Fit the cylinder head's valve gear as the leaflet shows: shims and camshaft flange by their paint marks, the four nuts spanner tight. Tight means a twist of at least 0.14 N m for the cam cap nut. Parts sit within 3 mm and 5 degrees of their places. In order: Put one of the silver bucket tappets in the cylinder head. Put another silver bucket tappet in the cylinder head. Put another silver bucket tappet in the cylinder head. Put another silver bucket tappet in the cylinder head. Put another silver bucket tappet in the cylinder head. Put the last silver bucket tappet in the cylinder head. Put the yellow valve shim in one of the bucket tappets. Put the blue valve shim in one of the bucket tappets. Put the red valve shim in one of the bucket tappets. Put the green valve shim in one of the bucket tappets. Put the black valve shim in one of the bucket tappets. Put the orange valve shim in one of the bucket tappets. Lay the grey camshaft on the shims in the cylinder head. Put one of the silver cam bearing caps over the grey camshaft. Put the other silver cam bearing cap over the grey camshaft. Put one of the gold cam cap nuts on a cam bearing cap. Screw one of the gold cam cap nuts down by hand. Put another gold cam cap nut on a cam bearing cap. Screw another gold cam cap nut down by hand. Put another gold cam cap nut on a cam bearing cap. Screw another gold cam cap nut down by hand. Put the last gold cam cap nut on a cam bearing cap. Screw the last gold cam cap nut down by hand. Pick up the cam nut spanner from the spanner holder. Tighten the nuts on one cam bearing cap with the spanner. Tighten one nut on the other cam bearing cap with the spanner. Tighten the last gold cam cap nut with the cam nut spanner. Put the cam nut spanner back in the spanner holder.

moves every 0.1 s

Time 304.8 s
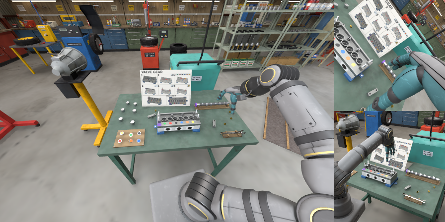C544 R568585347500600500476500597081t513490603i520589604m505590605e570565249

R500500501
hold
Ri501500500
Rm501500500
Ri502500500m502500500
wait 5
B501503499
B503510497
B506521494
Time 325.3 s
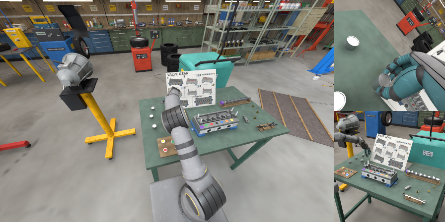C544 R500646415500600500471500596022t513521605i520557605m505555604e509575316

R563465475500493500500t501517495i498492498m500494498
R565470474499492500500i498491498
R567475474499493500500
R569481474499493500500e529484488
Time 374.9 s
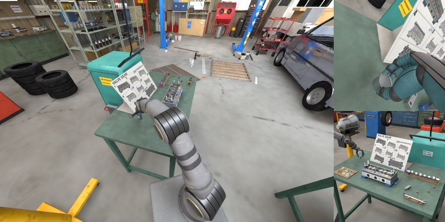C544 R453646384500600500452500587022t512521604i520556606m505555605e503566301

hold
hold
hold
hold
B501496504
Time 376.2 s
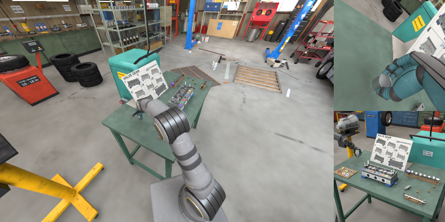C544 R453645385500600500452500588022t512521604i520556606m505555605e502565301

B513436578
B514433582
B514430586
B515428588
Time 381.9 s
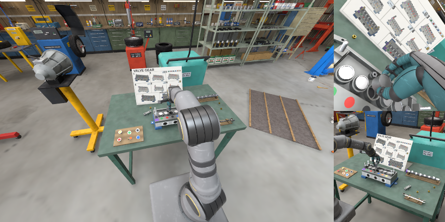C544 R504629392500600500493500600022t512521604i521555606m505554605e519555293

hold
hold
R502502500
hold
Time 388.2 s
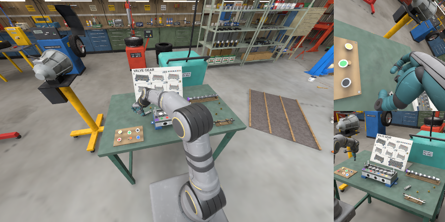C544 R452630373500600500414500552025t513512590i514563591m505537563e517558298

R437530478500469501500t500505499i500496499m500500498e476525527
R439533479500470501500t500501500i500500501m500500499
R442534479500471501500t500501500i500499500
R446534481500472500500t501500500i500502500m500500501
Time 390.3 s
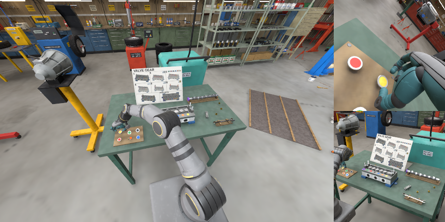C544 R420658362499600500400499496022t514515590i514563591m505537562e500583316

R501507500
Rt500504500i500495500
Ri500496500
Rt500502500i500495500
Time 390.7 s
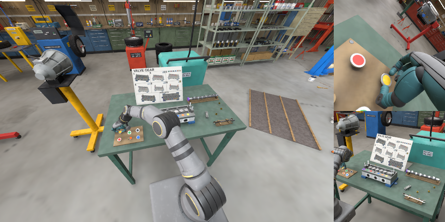C544 R420661362499600500400499496014t514520590i514556591m505537562e500584317

Rt501502500i501495500
Rt501503500i501495500
R501500500t500499500i500499500
Rt500502499i500498499m500500499
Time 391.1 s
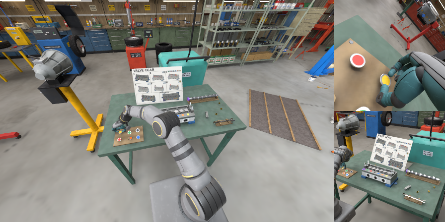C544 R420660362499600500400499496012t514521591i515553592m505537562e500584317

Rt500503498i500497498m500500497
Rt500505499i500496499
Rm500500497
R501499501i501494498m500500497
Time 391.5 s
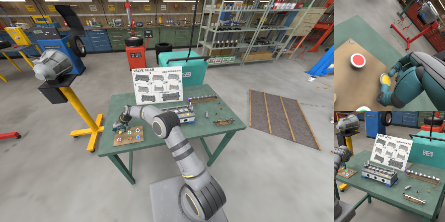C544 R420660362499600500400499496011t514522591i515554592m505537559e499584317

R504491502500501500500t500505498
R509482503500503500500m500500497
R523471507500506500500
R538465512500510500500
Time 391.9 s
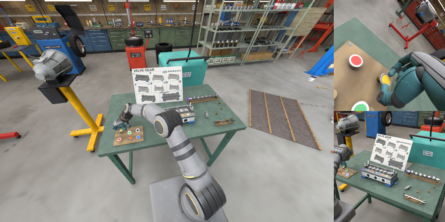C544 R422657362499600500400499498011t514522591i515554592m505537556e501581316

R550461516500513500500m500500498
R557460518500515500500
R560459518500516500500
R561459518500516500500m500501499
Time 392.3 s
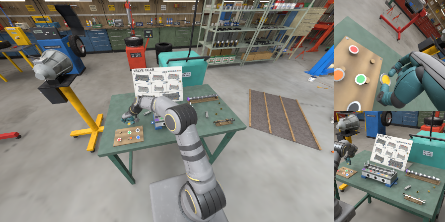C544 R438645367499600501401499513011t514522591i515554592m505537554e511569311

R561459519499516499500
R562460519499516499500
R562462519499516499500
R564465520500516500500
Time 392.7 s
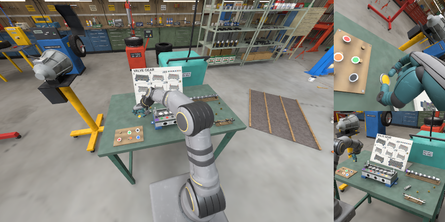C544 R458631374499600500405499532011t514522591i515554592m505538553e520561304

R566469521500517500500
R567474521500517500500
R569479522499517499500
R570484522499517499500
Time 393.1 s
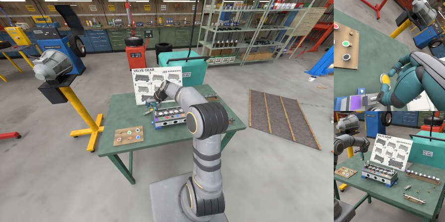C544 R479623380499600501412499548011t514522591i515554592m505538553e526557299

R571489522500517499500
R571495522500517500500
R571500522500517500500
R571506522500516500500
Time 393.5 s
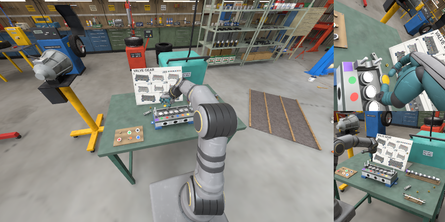C544 R497622386500600500421499561011t514522591i515554592m505538553e530556297

R571512523500517500500
R570518522500517499500
R566524521500518500500
R562529519500517499500e510510516
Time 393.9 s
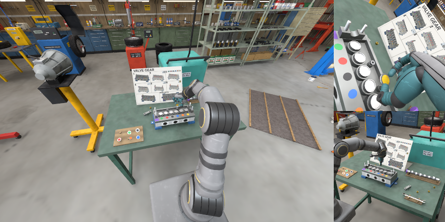C544 R521627394500600500435500576011t514522591i515554592m505538553e535558300

R554530517500515500500
R545527514500513500500
R532523510500509500500
R521518506500506499500
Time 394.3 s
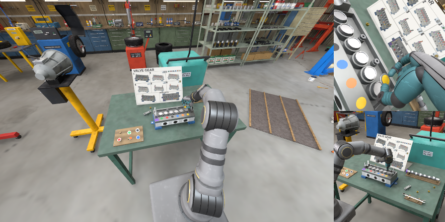C544 R534635398499600500445500584011t514522591i515554592m505538553e537561305

R511512503
hold
hold
hold
hold
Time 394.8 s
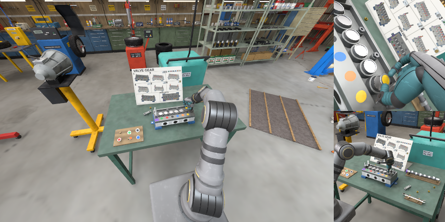C544 R536638398500600500447500585011t514522591i515554592m505538553e538562306

R500505501502500498500
R500509502504500497500
R500512502504500497500
R500511501
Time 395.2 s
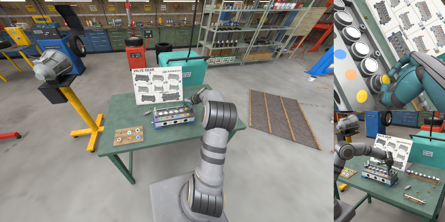C544 R536640399502600503447499585011t514522591i515554592m505538553e538562306

R500509501
R500507501t499503498i501495497
R500505500t500501499i501498499
R500503500t500499500i500501500
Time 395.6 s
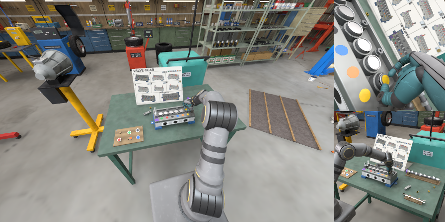C544 R536642399503600504447498585011t514523591i515554592m505538553e539563307

Rt500498500
Rt500497500i499502500
Rt500497500i500504500
Rt499495501i499508500m500500501
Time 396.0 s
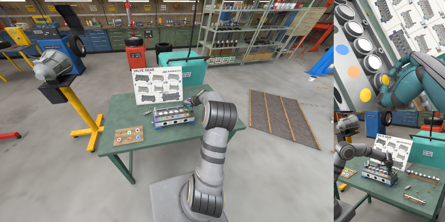C544 R536643399503600504447498585013t514520591i515555591m505538553e539563307

Rt499496500i499508500m500499505
Rt500499499i499504500m500500505
Rt500501499i499500500m500500505
Ri500499500m500500505
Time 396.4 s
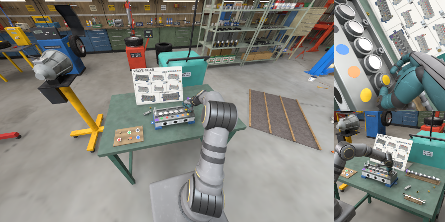C544 R536643399503600504447498585020t514517590i514562591m505537558e539563307

Ri500499500
hold
hold
R498492499500499499500t500498500i500502500
R496485497501497499500
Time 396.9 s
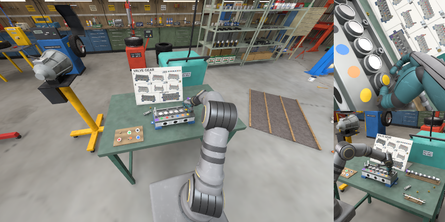C544 R536643399503600504447499585020t514517590i514562591m505537562e539562307

R492482495502492498500
R487485492503487498500
R478489486504480497500
R469493479504475497500
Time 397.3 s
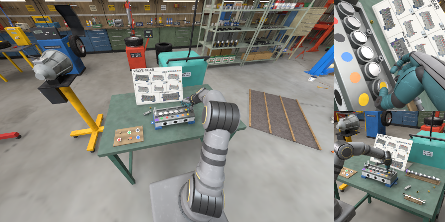C544 R533638397505600507438498578022t514516590i514563591m505537562e538560304

R457495472505473497500
R448497466505473497500
R441498462506474498500
R438498460505475498500
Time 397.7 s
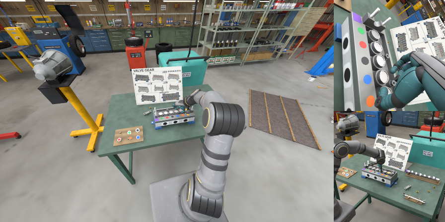C544 R521637389506599513420497561022t514516590i514563591m505537562e536557298

R438499459506473499500
R438500459506471499500
R438502459507469500500
R439503459507468500500
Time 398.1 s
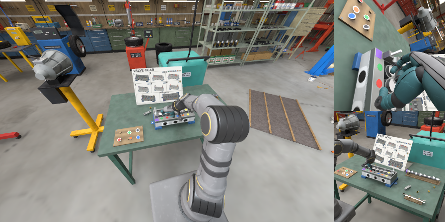C544 R502636377503598521407495535022t514516590i514563591m505537562e533554292

R439506459507467501500
R439508460507467501500
R440513461507466502500
R441517461507466503500
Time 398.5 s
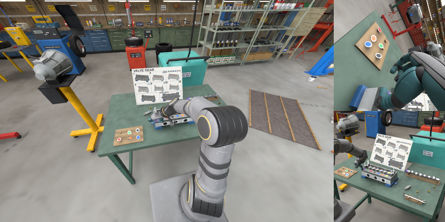C544 R480639364493595529400493497022t514516590i514563591m505537562e531553291

R445521463507466504500
R448523466507468505500
R456523471506472504500
R464521477505476504500
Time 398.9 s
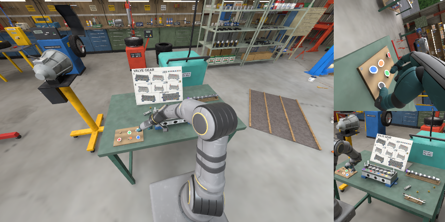C544 R463645353479593531408491463022t514516590i514563591m505537562e530556298

R474516483503483503500
R483511488502488502500
R491506494
R496503497
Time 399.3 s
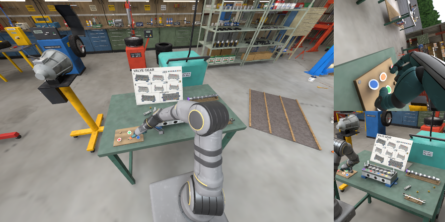C544 R456650348472591530415490448022t514516590i514563591m505537562e528559303

hold
hold
hold
R498507502502503503500
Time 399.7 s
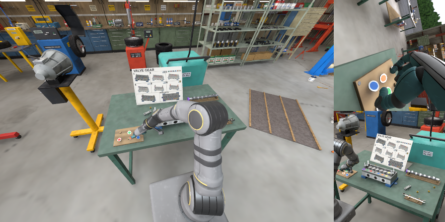C544 R456650348471591530415490447022t514516590i514563591m505537562e528559303

R495514504505506505500
R493522507505507505500
R492525509
R493523509502503501500
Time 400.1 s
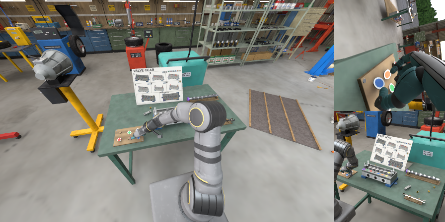C544 R454655350469589535413489452022t514516590i514563591m505537562e530562307

R494519508t500502500i500497500e496513515
R496512505t500505500i500495500
R498507503
Ri501495500
